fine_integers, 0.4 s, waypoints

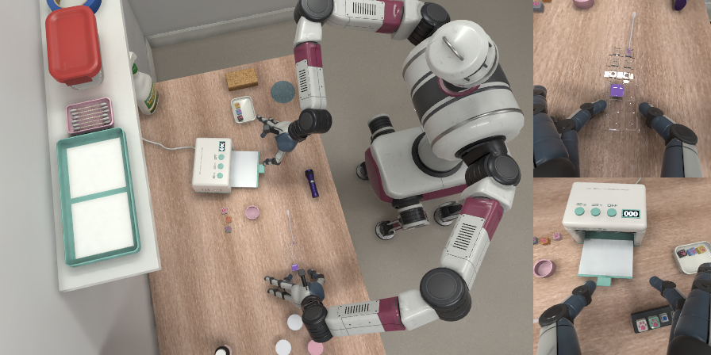R 693 -61 93, 60 -13 -79, -15 -99 5, 78, tips 0 -48 145, 23 102 130, 0 48 147, -23 101 131. L 680 347 17, 0 -62 -79, -100 0 0, 46, tips 0 33 145, 23 -100 131, 0 -30 146, -23 -99 132. Camera 793 472 1360, -6 -32 -94, -97 23 -2
69290,-6108,9314,28826,-1888,9777,7767,0,-4755,14534,2303,10151,13024,0,4783,14703,-2303,10076,13060,67956,34703,1730,18427,-18332,6365,4587,0,3341,14502,2303,-10050,13054,0,-3016,14634,-2303,-9944,13200

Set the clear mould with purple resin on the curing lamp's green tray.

66044,-14413,12222,29353,-15,10486,12610,0,-7501,14516,2303,10258,12935,0,7393,14678,-2303,10173,12975,68011,34633,3532,18434,-18352,6368,3009,0,2135,14199,2303,-9029,13870,0,-1273,14221,-2303,-9001,13888
